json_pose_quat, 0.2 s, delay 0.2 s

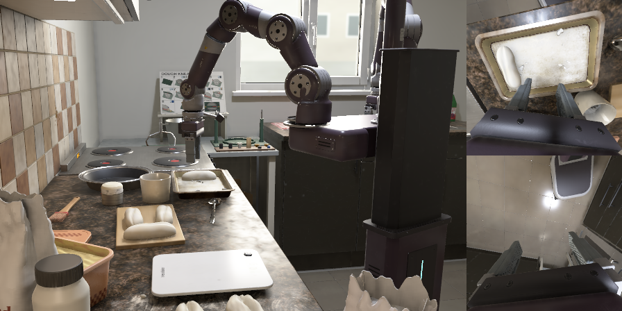R 253 -329 172, 1 -1 -100, -1 100 -1, 94. L 417 364 106, 1 0 -100, -74 68 -1, 50. Base. Camera -895 1025 407, 83 -52 -20, -53 -85 0
{"right": {"position": [0.253, -0.329, 0.172], "rotation": [0.004, -0.004, 1.000, -0.007], "gripper": 0.094}, "left": {"position": [0.417, 0.364, 0.106], "rotation": [0.006, -0.402, 0.916, -0.003], "gripper": 0.050}, "base": [0.000, 0.000, 0.000]}

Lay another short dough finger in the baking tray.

{"right": {"rotation": [0.005, -0.004, 1.000, -0.007]}, "left": {"position": [0.347, 0.421, 0.105], "rotation": [0.006, -0.265, 0.964, 0.003]}}
